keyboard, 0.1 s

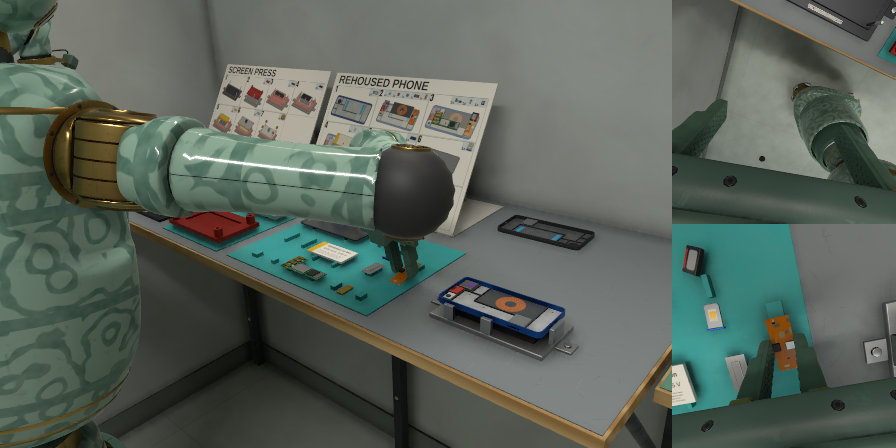R 83 442 870, 18 96 19, 71 1 -70, 21. L -599 251 1197, 0 100 0, 82 0 -57, 110. Base. Camera 463, -3 38 92, 100 7 0

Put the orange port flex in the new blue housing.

R> r4 x3
